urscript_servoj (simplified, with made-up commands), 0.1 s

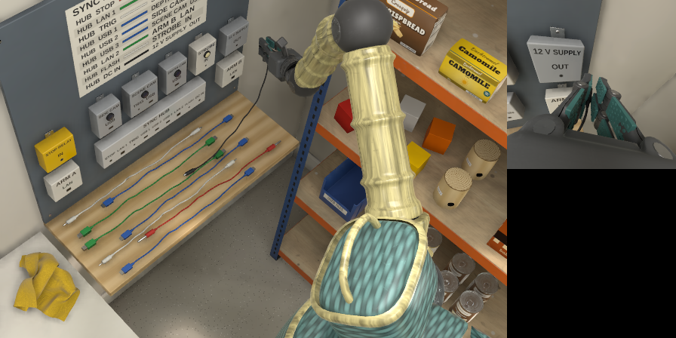R joints 135 24 -27 106 -16 46 17, 792 -697 315, 85 -39 -36, -45 -89 -9, 10. Torso joints 785. Base. Camera 41 466 1696, 30 -48 -82, -76 -65 11
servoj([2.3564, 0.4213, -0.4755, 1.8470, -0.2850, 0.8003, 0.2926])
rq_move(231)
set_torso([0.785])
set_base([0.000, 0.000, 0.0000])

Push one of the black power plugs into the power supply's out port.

servoj([2.3914, 0.4520, -0.4697, 1.8190, -0.4951, 0.7353, 0.2991])
rq_move(255)
set_base([0.000, 0.000, 0.0002])
